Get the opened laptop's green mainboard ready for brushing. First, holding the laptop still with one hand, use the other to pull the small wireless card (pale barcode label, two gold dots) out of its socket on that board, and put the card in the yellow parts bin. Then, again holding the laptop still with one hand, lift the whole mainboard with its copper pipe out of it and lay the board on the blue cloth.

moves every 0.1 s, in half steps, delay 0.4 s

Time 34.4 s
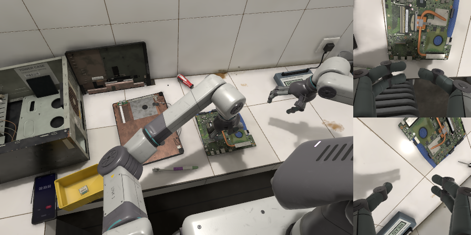C557 R605688390469594515416466542073t500454645i512544647m488544647e688616311 L547696358513599505596486523019t500519630i512482631m488483631e460666312

hold
hold
hold
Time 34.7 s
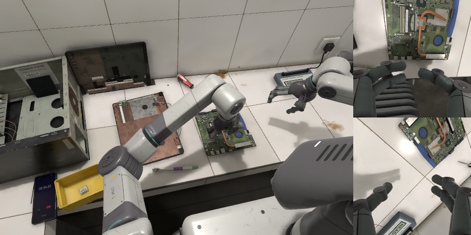C557 R605688390469594515416466542073t500454645i512544647m488544647e688616311 L547696358513599505596486523019t500519630i512482631m488483631e460666312

done
